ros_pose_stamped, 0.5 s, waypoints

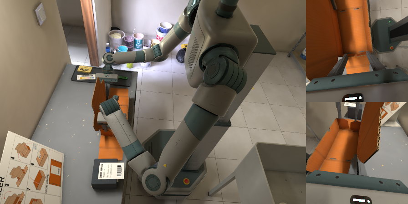R 530 -75 38, -1 76 -65, 100 0 -1, 2. L 454 147 79, -2 -21 -98, -100 -1 2, 76. Base. Camera 363 722 1012, -10 -64 -76, -99 1 12
right_pose: {position: {x: 0.5295, y: -0.0748, z: 0.0383}, orientation: {x: -0.643, y: -0.639, z: -0.294, w: 0.301}}
right_gripper: {position: 0.0023}
left_pose: {position: {x: 0.4539, y: 0.1469, z: 0.0786}, orientation: {x: 0.707, y: -0.699, z: 0.069, w: 0.082}}
left_gripper: {position: 0.0760}
base: {forward: 0.0000, left: 0.0000, turn_left: 0.000}

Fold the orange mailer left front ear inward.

right_pose: {position: {x: 0.5300, y: -0.0742, z: 0.0377}, orientation: {x: -0.643, y: -0.641, z: -0.296, w: 0.297}}
right_gripper: {position: 0.0003}
left_pose: {position: {x: 0.4590, y: 0.1473, z: 0.0655}, orientation: {x: 0.707, y: -0.700, z: 0.075, w: 0.070}}
left_gripper: {position: 0.0627}
base: {forward: -0.0001, left: 0.0001, turn_left: 0.000}
